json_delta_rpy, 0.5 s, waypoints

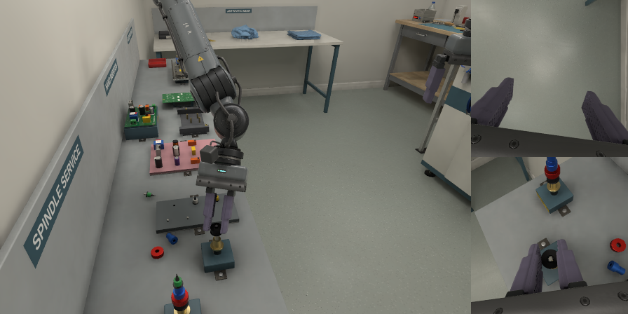R 459 -562 1002, 51 -36 -78, -55 -83 2, 23. L 494 -31 1205, 0 -2 -100, -57 -82 2, 94. Base. Camera 872 -699 1436, -78 33 -53, 39 92 1

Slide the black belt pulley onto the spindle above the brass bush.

{"right": {"position": {"x": -0.3, "y": -0.1, "z": -5.1}, "rotation": {"roll": 0.0, "pitch": 0.2, "yaw": 0.0}, "grip": 0.02}, "left": {"position": {"x": 0.0, "y": -0.1, "z": 0.0}}}
